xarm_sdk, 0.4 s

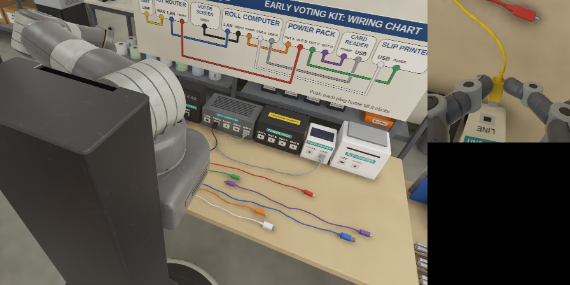R 558 495 83, 9 -2 -100, -18 98 -4, 11, tips 0 -19 175, 30 95 176, 0 16 177, -30 95 177. Base. Camera -259 -245 775, 71 25 -66, 38 -92 6
arm.set_servo_cartesian([557.7, 494.7, 82.5, -177.7, 5.0, -169.2])
arm.set_gripper_position(62)
arm.move_thumb(0.0, -18.7, 175.2)
arm.move_index(30.3, 95.2, 175.9)
arm.move_middle(0.0, 15.6, 177.2)
arm.move_ring(-30.3, 94.6, 176.6)
base.move(0.0, 0.0, 0.0)

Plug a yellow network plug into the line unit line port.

arm.set_servo_cartesian([599.5, 497.4, 54.6, -178.2, 5.0, -170.2])
arm.set_gripper_position(0)
arm.move_thumb(0.0, -8.7, 171.7)
arm.move_index(30.3, 95.0, 176.0)
arm.move_middle(0.0, 0.2, 170.9)
arm.move_ring(-30.3, 94.2, 176.7)
base.move(0.2, 0.0, 0.0)
